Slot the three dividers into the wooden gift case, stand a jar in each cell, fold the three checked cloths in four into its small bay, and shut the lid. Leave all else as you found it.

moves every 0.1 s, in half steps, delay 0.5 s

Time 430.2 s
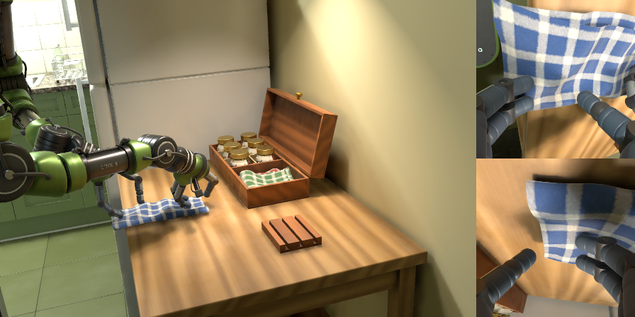C519 R464621538499585553406518469039t500472646i512528646m488528647e391560440 L422617522544590495586460532044t500531646i512470647m488470647e334547585

L473510496517498491500t500504500i500496500
R500498497 L480520495t500504500i500496500m500496500
R500492497 L484528496i500497500m500497500
R499484496 L489528497
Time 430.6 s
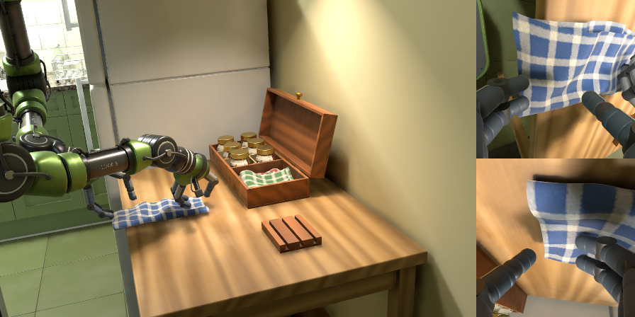C519 R464621538499585553406518469039t500472646i512528646m488528647e391560440 L417615522551586507581449528054t500536646i512465647m488466646e346548590

R499476493500498500500 L491528497t500503500i500497500m500497500
R500468483i500499500 L496530499
R503464475500498503500t500498500i500501500m500501500 L503536500t500503500i500497500m500497500
R504462465499498504500 L510540501
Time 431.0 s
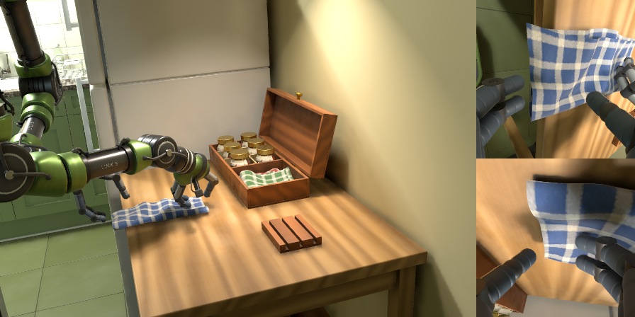C519 R464621538499585553406517469039t500472646i512528646m488528647e391560440 L412616522556581516578442523063t500541646i512461647m488461646e355550588

R504464456499500504500t500496500i500503500m500504500 L516538504
R502470449496504504500m500503500 L526530505
R501478442494510506500t500497500i500503500m500504500 L533518510t500499500i500501500m500501500
R499484441493516507500t500497500i500503500m500503500 L538508512
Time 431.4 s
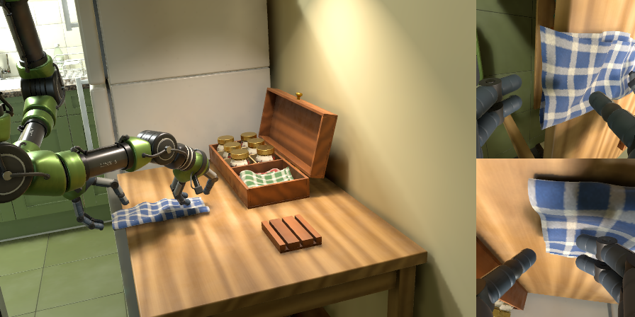C519 R464618537498585553407517469040t500472646i512529647m488528647e390560439 L411621522556581516578441523068t500543646i512458647m488458646e357551586

R498490436492520509500t500497500i500504500m500504500 L536500512t500496500i500503500m500504500
R498492436492520509500t500496500i500504500m500504500 L524496507t500493499i500506500m500506500
R499494435492520509500m500504500 L511492503t500497500i500503500m500503500
R499494435492520509500t500496500i500504500m500504500 L499492499t500495500i500504500m500504500
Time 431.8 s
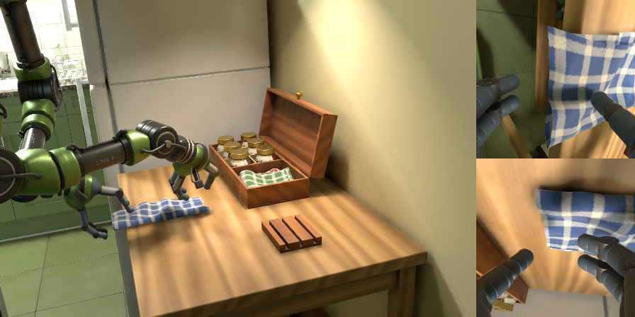C519 R465612530496585552406515469045t500468646i512530647m488530647e387559437 L413627522556581516578442523071t500545646i512456647m488456646e355552584

R499494435492522509500t500496500i500504500m500504500 L491490497501500499500t500486498i500511499m500511499
R499494435492522509500t500496500i500504500m500504500 L489490497t500498500i500502500m500502500
R499494438492520509500 L487488496t500489498i500509499m500509499
R498494448493516507500 L489488497t500501501i500502501m500501501
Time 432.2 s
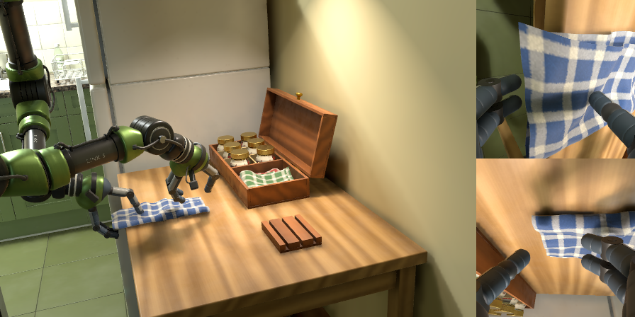C519 R465610520497587549403510477052t500465646i512534647m488534647e383559434 L419628524556581516578442523065t500541646i512459647m488459646e349552582

R498496462494512506500 L490490496t500493499i500506499m500505499
R498498476497508503500 Lt500503501i500499500m500499500
L496496499i500499500m500499500
Lt500504501m500498501
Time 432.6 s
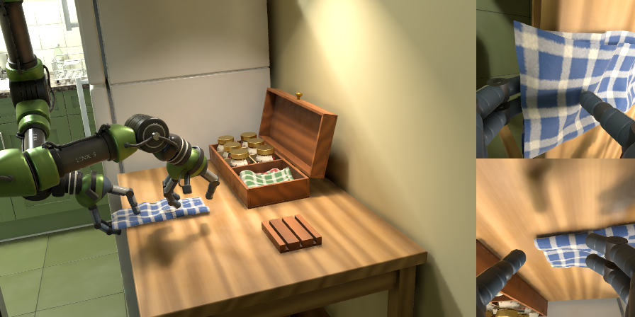C519 R465609510498589545401504489061t500460646i512538647m488538647e379558431 L419627524556581516578441523048t500532645i512467646m488467646e350552583

L499498499
hold
hold
hold
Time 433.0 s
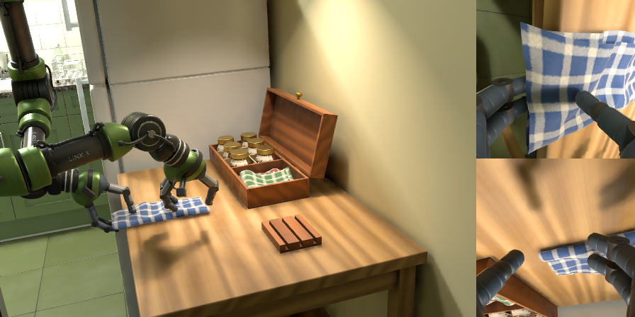C519 R465608502499590543400500497063t500459646i512539647m488540647e376557431 L417625523556581517578441523041t500529645i512471646m488470646e351552584

L500498500t500498500i500502500m500503500
L500494500t500494499i500504499m500505499
L503492500t500497500i500503500m500503500
L503492500t500495499i500503500m500504499
L503492500t500487496i500510498m500511498
L501490501t500496500i500504500m500504500
L500490500t500498501i500503501m500503501
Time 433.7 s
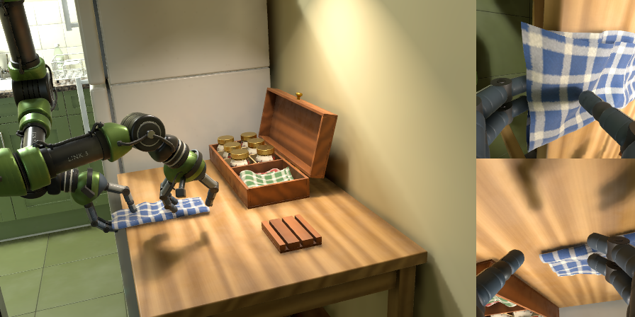C519 R465609502499591542400500498063t500459646i512539647m488540647e375557430 L417625523556581517578441523046t500532646i512469646m488468647e351552584

L500490500t500500502i500502501m500502501
L500490500t500498501i500503501m500504501
L500488500t500496500i500505500m500504500
L500490500t500496500i500505500m500505500
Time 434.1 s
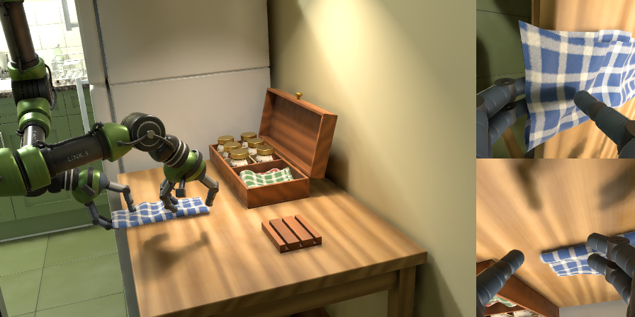C519 R465609502499591542400500498063t500459646i512539647m488540647e375557430 L418624523556581517578441523033t500525644i512474646m488474646e351552584

L500492500t500496500i500505500m500505500
L501494501t500496500i500505500m500505500
Lt500496500i500505500m500505500
Lt500494498i500505498m500505498
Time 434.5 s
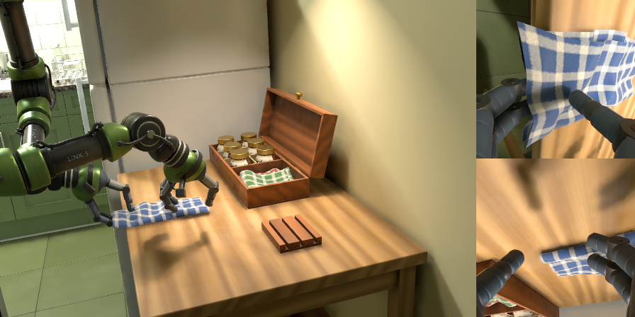C519 R465609502499591542400500498063t500459646i512539647m488540647e375557430 L418622524556581517578441523026t500521645i512478646m488479646e350551585

Lt500498500i500502500m500502500
Lt500494498i500505498m500505498
L499498499t500486493i500512495m500512495
Lt500476486i500520490m500520490
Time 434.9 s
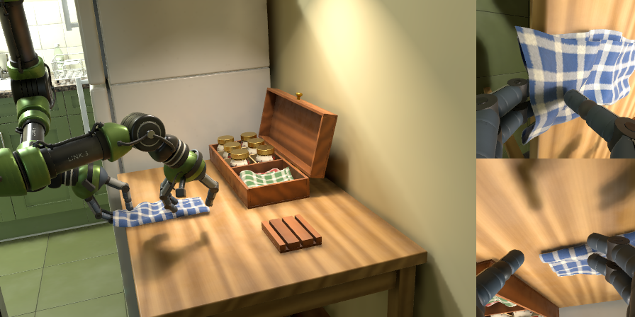C519 R465609502499591542400500498063t500459646i512539647m488540647e375557430 L418621524556581517578441523016t500517645i512484647m488484647e350551585

Lt500478487i500518491m500518491
Lt500482490i500516493m500516493
Lt500482490
hold
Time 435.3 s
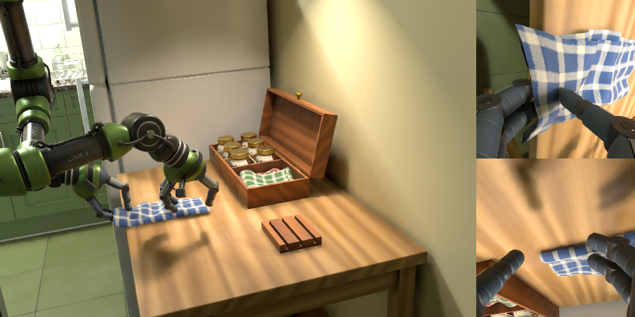C519 R465609502499591542400500498063t500459646i512539647m488540647e375557430 L418621524556581517578441523007t500512644i512488646m488488646e349551585

Lt500481489i500516492m500516492
hold
hold
L503494500499500501500
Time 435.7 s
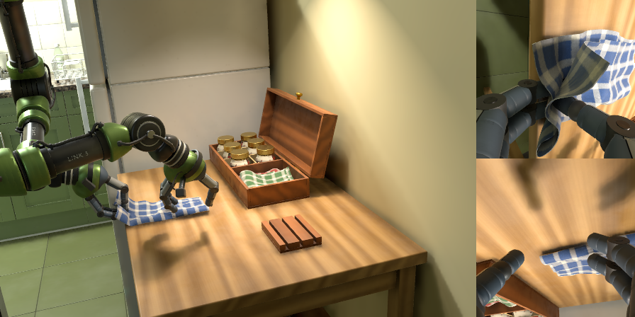C519 R465609502499591542400500498063t500459646i512539647m488540647e375557430 L418621524556581517578441523000t500505641i512494643m488494643e350551586

L507488501499500504500
L511478503497500509500
L516468504496500513500
L521462504496500516500
L526460505495500517500
L530462507495500520500
L535466509493500521500
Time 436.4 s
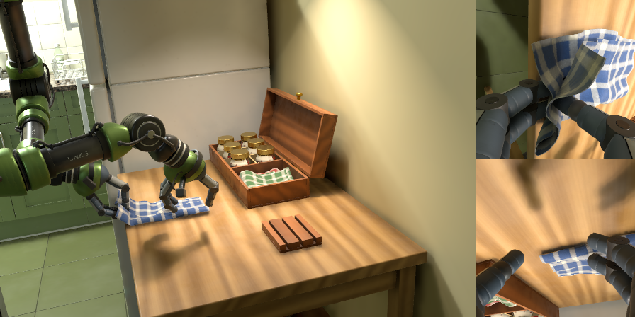C519 R465609502499591542400500498063t500459646i512539647m488540647e375557430 L419620524555582516578442523000t500505641i512494644m488494644e349551586

L541470512493500524500
L547474512492500526500
L551476514490500527500
L552476512490500527500
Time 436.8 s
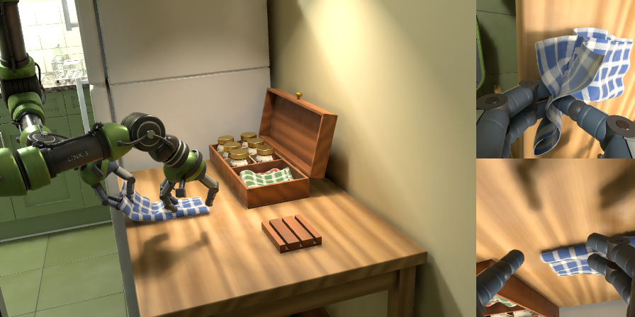C519 R465609502499591542400500498063t500459646i512539647m488540647e375557430 L422614525548587514583450524000t500505641i512494644m488494644e342550585

L551480514492500528500
L551482514492500528500
L548490514492502528500
L544496512492502528500m500516492
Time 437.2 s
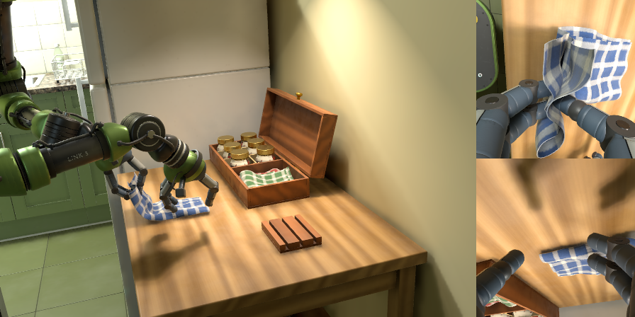C519 R465609502499591542400500498063t500459646i512539647m488540647e375557430 L429610526534593510590464526000t500505641i512495644m488494644e334551577

L541504512492500528500
L540508511490500530500
L540510511490500530500
L540510511492500528500
